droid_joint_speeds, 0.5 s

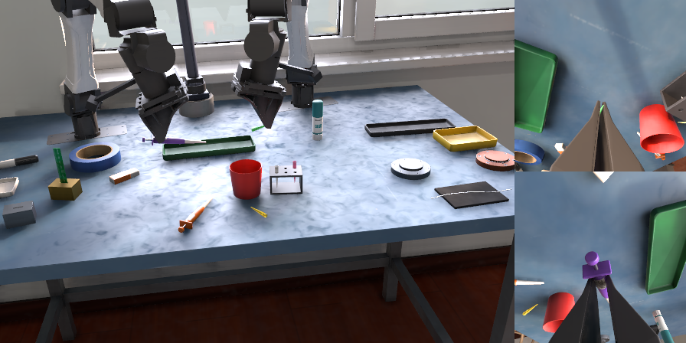R joints 22 18 89 67 70 -58, 383 -142 97, -3 36 -93, -99 13 8, 12. L joints 31 26 77 70 75 -56, 394 91 95, -3 -28 -96, 100 4 -4, 2. Camera 1361 -213 492, -86 24 -45, 29 96 -4

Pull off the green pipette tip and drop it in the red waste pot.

[0.02, -0.05, 0.08, -0.04, 0.00, 0.02, 0.98, 0.04, 0.03, -0.07, 0.03, 0.11, -0.04, 1.00]
